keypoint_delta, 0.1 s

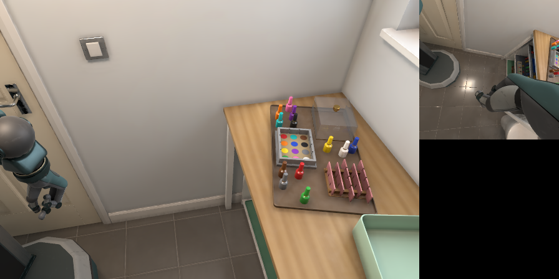R -393 609 364, -28 80 -53, 37 60 71, 0, tips 45 54 115, 21 48 122, 5 40 64. Base. Camera 908, -2 71 70, 100 2 0

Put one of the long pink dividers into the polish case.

R502501500499499500499499500t499500500i500500500m500500500 B519500510
